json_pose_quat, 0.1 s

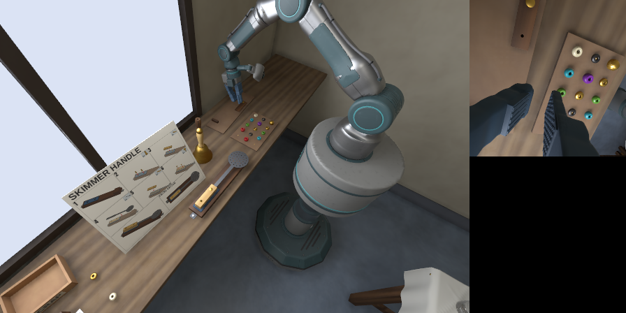R 583 -26 129, -30 -3 -95, -94 -14 30, 18. Base. Camera 53 698 863, 35 -48 -81, -76 -64 5
{"arm": {"position": [0.583, -0.026, 0.129], "rotation": [0.111, 0.749, -0.645, -0.105], "gripper": 0.018}, "base": [0.000, 0.000, 0.000]}

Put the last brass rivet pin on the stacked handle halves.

{"arm": {"position": [0.611, -0.084, 0.108], "rotation": [0.125, 0.750, -0.641, -0.110]}}
